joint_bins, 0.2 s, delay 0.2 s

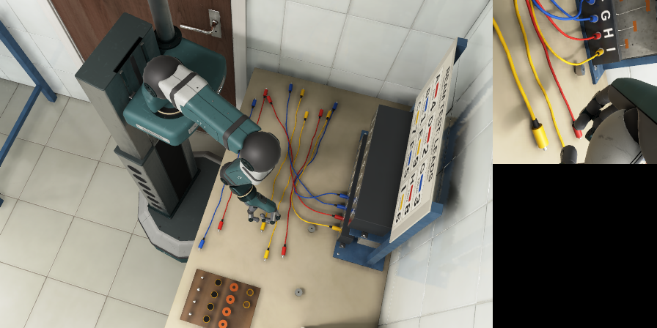R joints 15 78 126 -71 -46, 422 -111 870, 18 -50 -85, 94 35 0, 13, tips 17 27 106, 18 67 107, 7 44 74. Torso joints 877. Base. Camera 575 -499 2420, -18 33 -93, 88 47 -1

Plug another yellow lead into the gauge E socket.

126 139 117 128 129 35 128 128 128 128 128 128 128 128 128 128 128 128 128
